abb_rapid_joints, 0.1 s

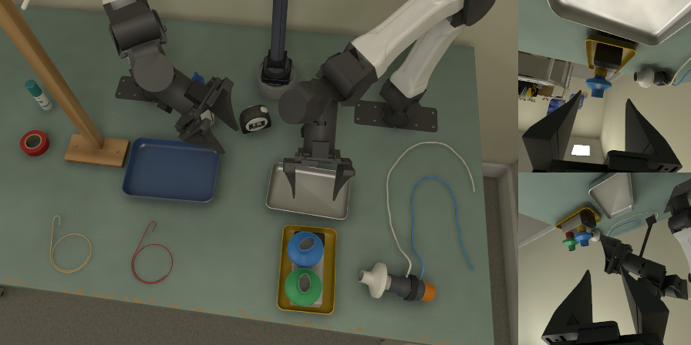R joints 31 -18 108 39 56 -23, 303 -58 240, 26 81 -53, -95 32 2, 50. L joints 48 -13 125 27 130 36, 346 115 134, 81 5 -58, -6 100 1, 75. Camera 705 73 982, -42 -8 -91, -14 99 -2
T_ROB_R: MoveAbsJ [31.3,-17.7,108.1,38.9,56.3,-22.9], vmax, fine, tool0;
T_ROB_R: g_MoveTo 49.7;
T_ROB_L: MoveAbsJ [48.0,-12.8,125.2,26.6,129.8,35.7], vmax, fine, tool0;
T_ROB_L: g_MoveTo 74.6;

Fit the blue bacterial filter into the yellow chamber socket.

Stop;
